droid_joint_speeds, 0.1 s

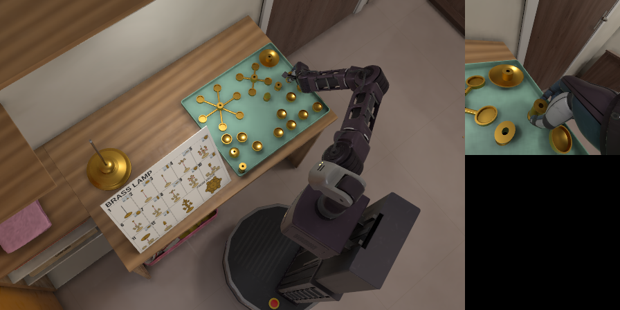R joints 44 83 -90 91 22 -44 141, 380 -542 45, 30 7 -95, 20 -98 0, 17, tips 13 18 105, 13 60 106, 5 36 62, -8 34 56, -18 33 50. Torso joints 679. Base. Camera 185 377 1688, 12 -29 -95, -84 -54 6

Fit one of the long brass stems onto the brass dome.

[-0.01, -0.03, 0.00, -0.06, 0.00, 0.03, 0.01, 0.88, 0.000, 0.023, 0.003, 0.001, -0.022, 0.000, 0.000, 0.000, 0.000, 0.000, 0.000, 0.000, 0.000, 0.000, 0.000, 0.000, 0.000, 0.000, 0.00]
